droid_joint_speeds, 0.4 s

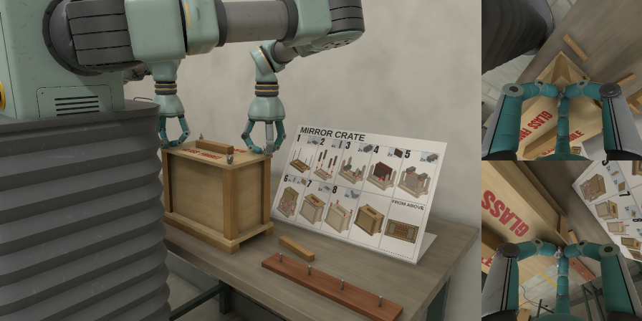R joints 97 32 -107 104 -114 90 -66, 487 -140 1026, 0 0 -100, 34 -94 0, 11, tips 0 -18 133, 11 6 133, -7 7 134. L joints 77 33 -83 129 -139 120 127, 364 114 1025, -1 1 -100, 30 96 1, 9, tips 0 13 132, 12 -8 132, -10 -3 130. Torso joints 476. Base. Camera -227 -738 1261, 69 67 -26, 69 -72 -1

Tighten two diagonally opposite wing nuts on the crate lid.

[-0.15, 0.03, 0.22, 0.02, -0.19, 0.22, 1.86, 1.00, 0.000, 0.034, -0.022, -0.042, -0.023, -0.033, 0.031, -0.020, -0.036, 0.30, 0.01, -0.37, 0.01, 0.30, -0.46, -1.91, 1.00, 0.000, -0.001, -0.004, -0.002, 0.004, -0.004, 0.000, -0.005, 0.003, 0.000, 0.000, 0.000, 0.000]
